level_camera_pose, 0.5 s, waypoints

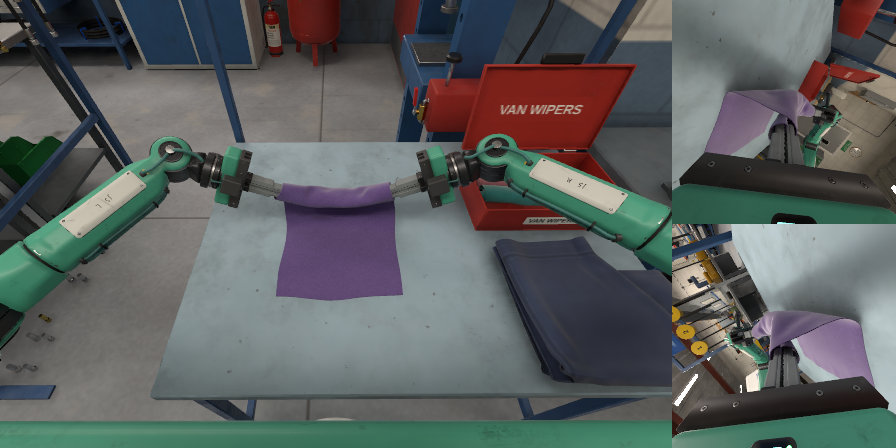R 113 459 470, -91 41 -2, 40 88 -27, 2. L -118 460 473, 92 40 1, 38 -88 28, 2. Base. Head 0 50. Camera 576, 0 77 64, 100 0 0
R528615367409541498540588473002 L470615368592540501538412528002 B500500500 E500500

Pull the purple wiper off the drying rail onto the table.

R528629382413549499548584474000 L471629383587549501547416527000 B500501500 E500499
